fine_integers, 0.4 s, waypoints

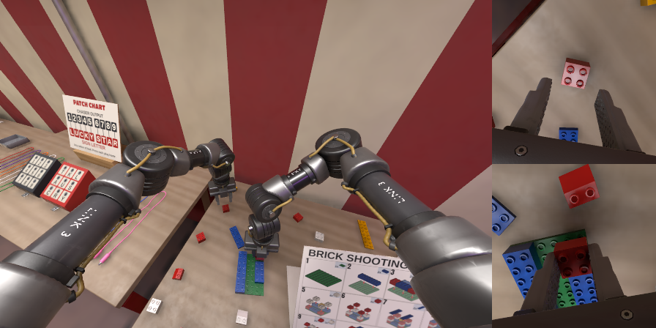R 378 -84 51, 0 0 -100, -17 -98 0, 30. L 614 44 73, 0 0 -100, 16 -99 0, 46. Base. Head -6 40. Camera 135 -8 693, 76 -8 -64, -10 -99 0
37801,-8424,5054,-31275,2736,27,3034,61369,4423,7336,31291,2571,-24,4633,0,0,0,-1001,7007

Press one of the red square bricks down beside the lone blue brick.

37634,-8402,3776,-31264,2744,37,65,61384,4436,7325,31294,2573,-24,4633,5,0,5,-1003,7015
